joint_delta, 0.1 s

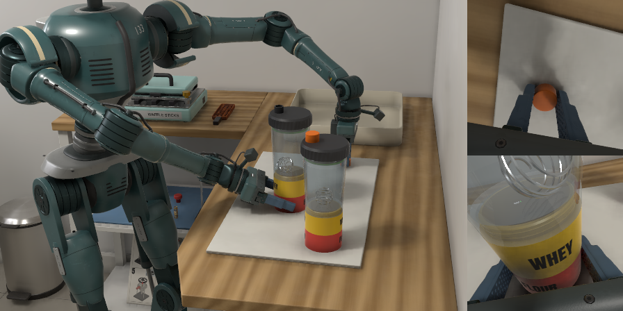R joints 72 -9 -123 76 -13 -45 -65, 477 219 30, 67 64 -38, 69 -72 0, 77. L joints 77 75 -101 80 -89 66 -142, 416 518 25, -1 0 -100, 54 -84 0, 28. Torso joints 467. Base. Camera 1564 -962 799, -68 63 -38, 68 73 -3

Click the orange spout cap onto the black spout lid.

R499501500500498500502496 L510507505510497515491474 B500500500
